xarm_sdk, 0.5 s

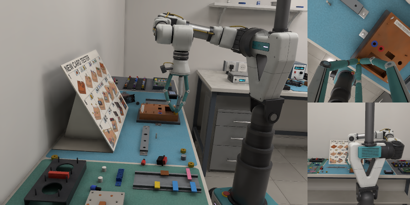R 436 28 61, 0 0 -100, -11 -99 0, 5, tips 0 -9 200, 8 5 200, -8 4 200. Base. Camera 739 961 398, -21 -93 -31, -98 20 6
arm.set_servo_cartesian([435.7, 27.9, 60.8, -180.0, 0.0, -6.2])
arm.set_gripper_position(26)
arm.move_thumb(0.0, -8.9, 199.9)
arm.move_index(7.9, 5.0, 200.0)
arm.move_middle(-7.9, 4.4, 199.8)
base.move(0.0, 0.0, 0.0)

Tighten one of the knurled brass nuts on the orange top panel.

arm.set_servo_cartesian([435.2, 28.3, 60.8, -179.9, 0.1, 64.1])
arm.set_gripper_position(25)
arm.move_thumb(0.0, -8.5, 199.9)
arm.move_index(8.1, 5.1, 199.8)
arm.move_middle(-8.0, 4.6, 199.9)
base.move(0.0, 0.1, 0.0)
